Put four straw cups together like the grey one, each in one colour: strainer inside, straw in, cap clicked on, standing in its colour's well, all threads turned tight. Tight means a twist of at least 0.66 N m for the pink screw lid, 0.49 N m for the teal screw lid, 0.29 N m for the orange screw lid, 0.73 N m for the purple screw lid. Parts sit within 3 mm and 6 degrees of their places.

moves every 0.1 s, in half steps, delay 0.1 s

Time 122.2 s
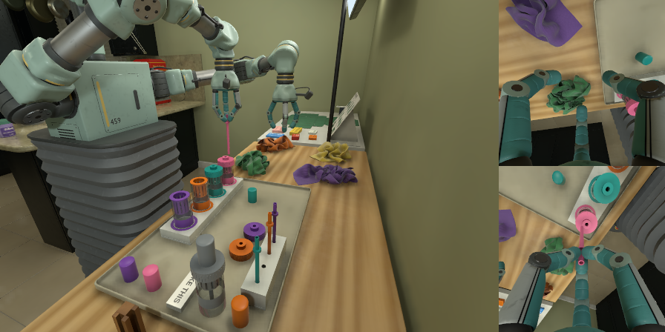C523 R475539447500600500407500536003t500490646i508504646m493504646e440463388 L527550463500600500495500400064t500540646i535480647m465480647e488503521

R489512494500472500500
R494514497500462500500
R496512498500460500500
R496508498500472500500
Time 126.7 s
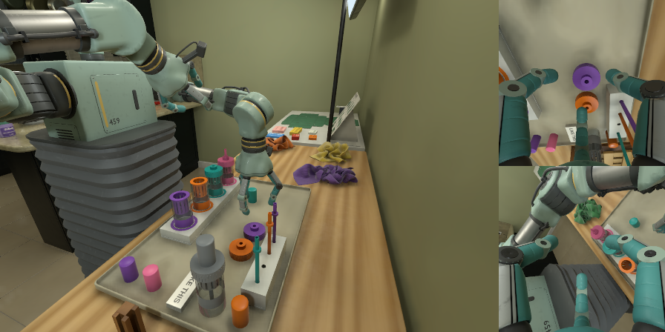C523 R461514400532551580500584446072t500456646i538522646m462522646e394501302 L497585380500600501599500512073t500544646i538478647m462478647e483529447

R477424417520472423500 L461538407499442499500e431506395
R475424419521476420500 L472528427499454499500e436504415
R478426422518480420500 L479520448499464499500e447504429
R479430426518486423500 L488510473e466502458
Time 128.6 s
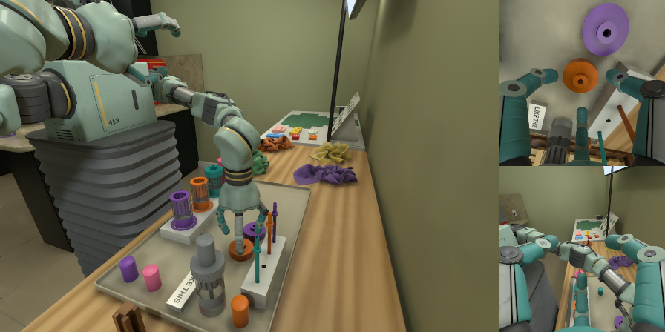C523 R454489373536500593578555469072t500456646i538522646m462522646e374521297 L490593362500600500588500548073t500544646i538478647m462478647e471530430

hold
hold
hold
L497508503
L496520504
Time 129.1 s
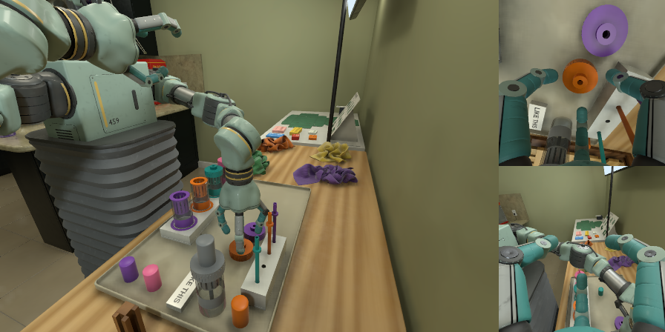C523 R454489373536500593578555469072t500456646i538522646m462522646e374521297 L491593362500600500588500548073t500544646i538478647m462478647e472530431

L496536504
L496542504
L497540503
L498530504
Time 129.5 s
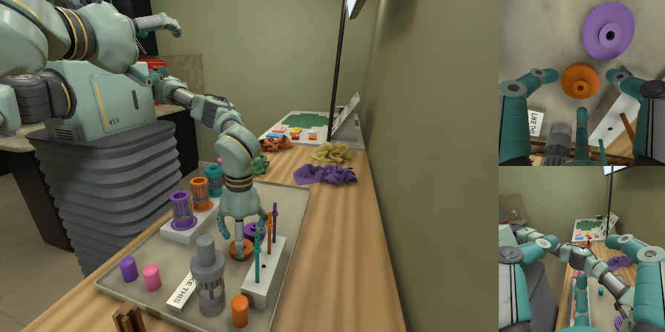C523 R454489373536500593578555469072t500456646i538522646m462522646e374521297 L490598362500600500588500548073t500544646i538478647m462478647e470533430

L498518504
hold
hold
hold
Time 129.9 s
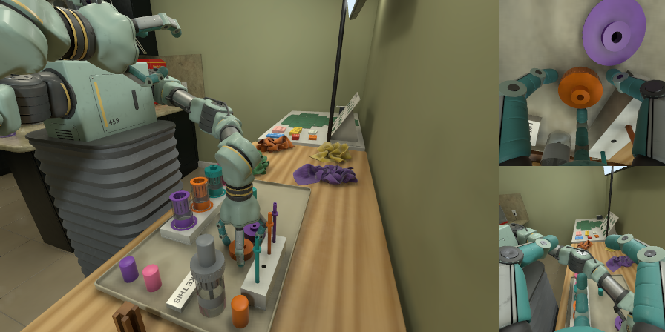C523 R454489373536500593578555469072t500456646i538522646m462522646e374521297 L490602362500600500588500548073t500544646i538478647m462478647e469535430

hold
Lt500492500i493504500m508504500
L498498504t500488500i490506500m511506500
Lt500488500i490506500m511506500
Lt500496499i495503498m505503498
L496498504t500490496i485509494m515509494
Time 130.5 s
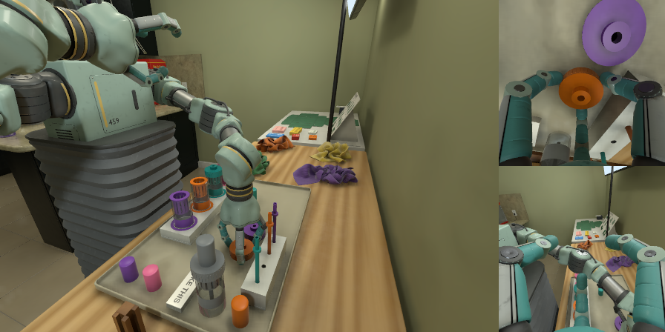C523 R454489373536500593578555469072t500456646i538522646m462522646e374521297 L491602362500600500588500548056t500535647i532482647m469482647e469535430

Lt500481493i474515489m526515488
Lt500477491i471516486m529517485
hold
Lm529516486
L498494504
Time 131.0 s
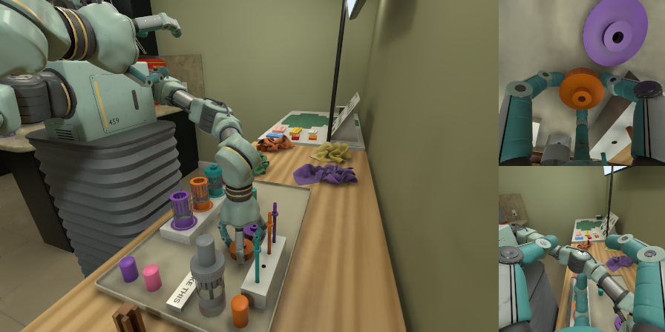C523 R454489373536500593578555469072t500456646i538522646m462522646e374521297 L490603362500600500588500548053t500534646i530483646m470483646e469536430

L498476504i472516487
L498452504
L498422504500498500500
L496400507497496500500
L485394519496488498500
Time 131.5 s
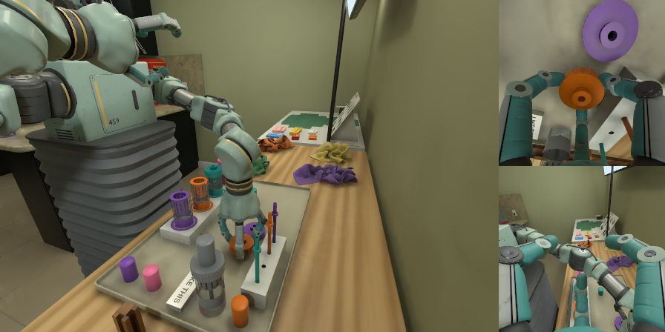C523 R454489373536500593578555469072t500456646i538522646m462522646e374521297 L490597362500600500588500548053t500534646i530483646m470483646e471532430

L472400537493480496500
L454414562492472494500
L441426580489468494500
L430438594487466495500
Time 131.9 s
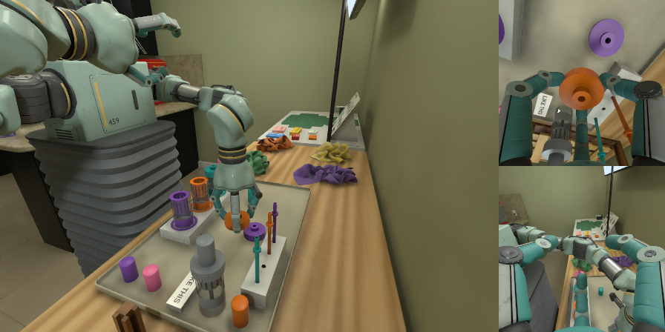C523 R454489373536500593578555470072t500456646i538522646m462522646e374521297 L486580368503600496581499558053t500534646i530483646m470483646e481525443

L422446601487466495500i472515487m528517486e546494592
L418454605487466495500
L416460607487466495500
L415464608486466497500e525496573
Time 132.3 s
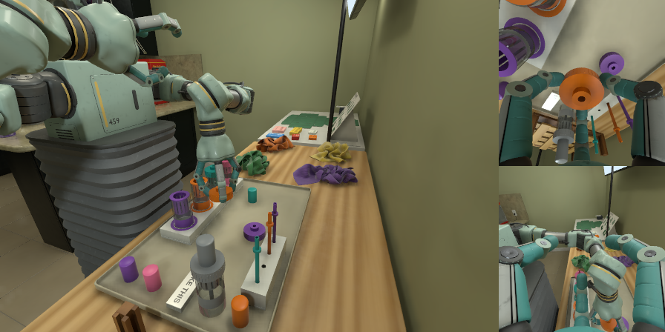C523 R454489373536500593578555469072t500456646i538522646m462522646e374521297 L474571384508599490569502573053t500534646i530483646m470483646e488524458

L416470607486466497500e521496566
L422478601487468498500
L431490590489472500500
L449506565492478500500
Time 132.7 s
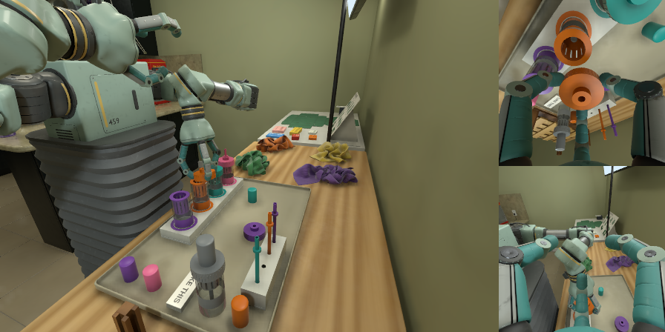C523 R454489373536500593578555469072t500456646i538522646m462522646e374521297 L463567398513598484556506583053t500534646i530483646m470483646e491523466

L468518542494484500500
L484518521497490500500
hold
hold
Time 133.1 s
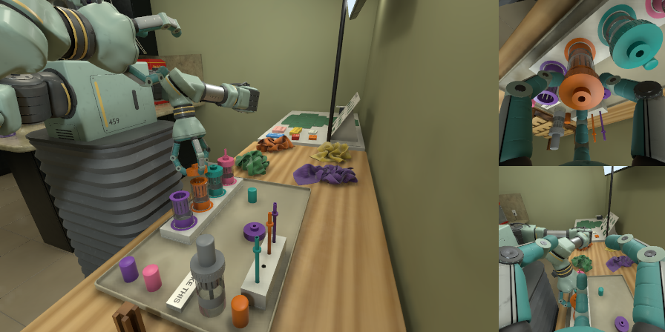C523 R454489373536500593578555469072t500456646i538522646m462522646e374521297 L456569407515597481546510588053t500534646i530483646m470483646e491527470

hold
hold
L499510501
L497518500
L497522500
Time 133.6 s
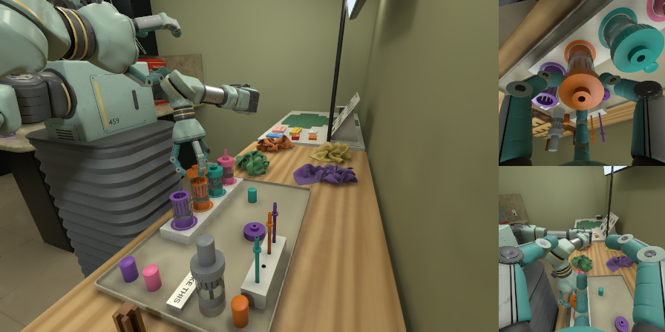C523 R454489373536500593578555469072t500456646i538522646m462522646e374521297 L456570407515597481546510588053t500534646i530483646m470483646e491528470

L499516501
L501510499
L506504494
L509500492
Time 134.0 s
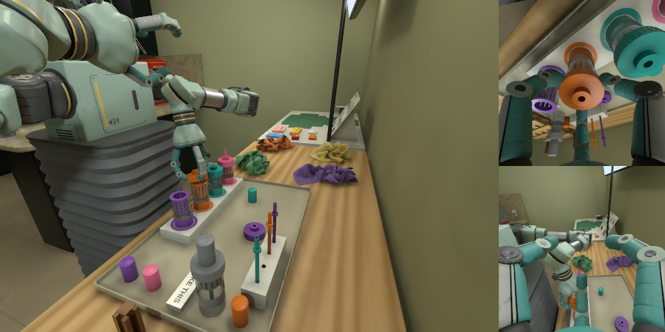C523 R454489373536500593578555469072t500456646i538522646m462522646e374521297 L456573406515597481546510588053t500534646i530483646m470483646e491530470

L507498490501500501500
L506500492510500507500
L506502492521500516500
L507504493529500522500
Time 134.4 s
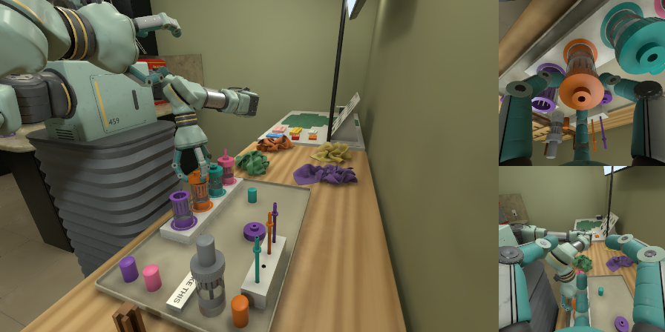C523 R454489373536500593578555469072t500456646i538522646m462522646e374521297 L457573405513598484546509589053t500534646i530483646m470483646e491530470

L506506494529500525500
L500510500522500518500
L496514504
L494512508m527518487
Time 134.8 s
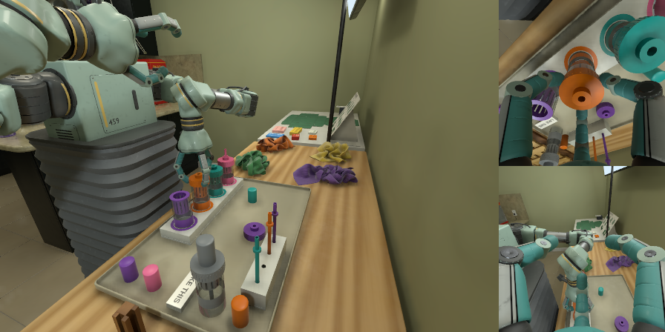C523 R454489373536500593578555469072t500456646i538522646m462522646e374521297 L458575404501600499545500589053t500534646i530483646m470483646e490529466

hold
hold
hold
hold
L500504503500544500500
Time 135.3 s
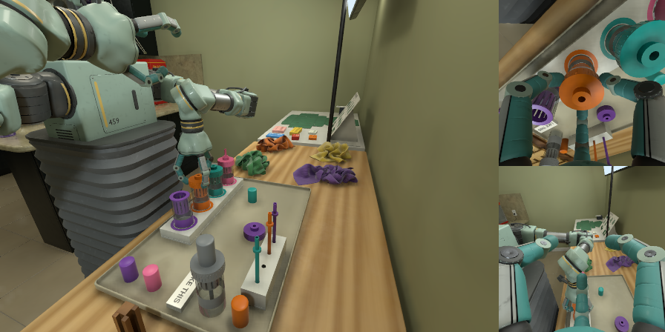C523 R454489373536500593578555469072t500456646i538522646m462522646e374521297 L458576405500600500545500589053t500534646i530483646m470483646e490530466

L500506503500590500500
L498506504500628500500
L500504503500642500500
L500504503500644500500m529517487
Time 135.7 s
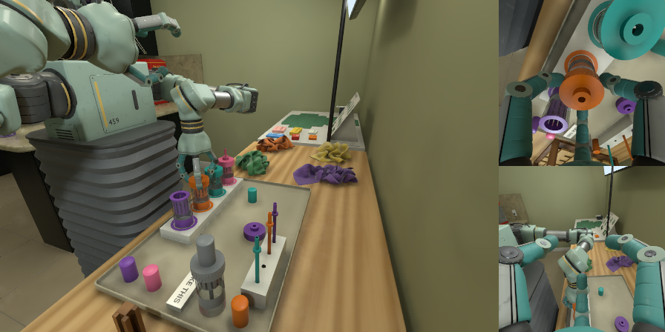C523 R454489373536500593578555469072t500456646i538522646m462522646e374521297 L457576405500600500586500551053t500534646i529482645m469484646e491524466

L500504503500646500500
L500504503500646500500
L498504504500646500500
L498504504500646500500
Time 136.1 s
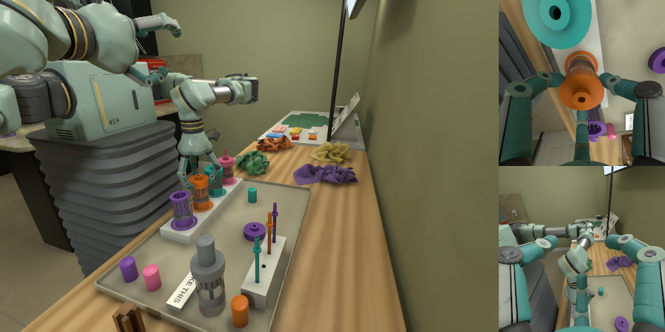C523 R454489373536500593578555469072t500456646i538522646m462522646e374521297 L458576405500600500596499472053t500534645i529482645m469483646e491516466

L498504504500646500500
L498504504500646500500e499466499
L498502504500638500500i474517488m529516486
L498482504500600500500
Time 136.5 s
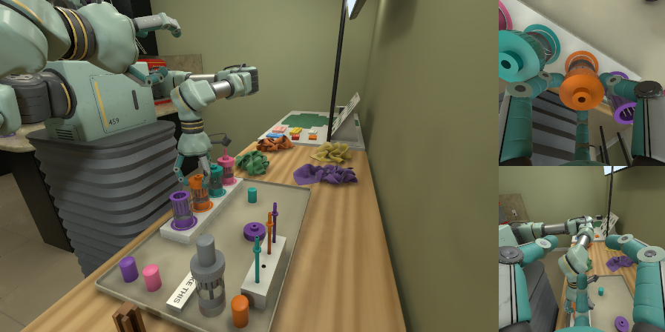C523 R454489373536500593578555469072t500456646i538522646m462522646e374521297 L458577405500600499546499411053t500534646i529482645m469483646e491509466

L498460504500556500500
L500432503
L498416504496506501500
L501412507484500507500
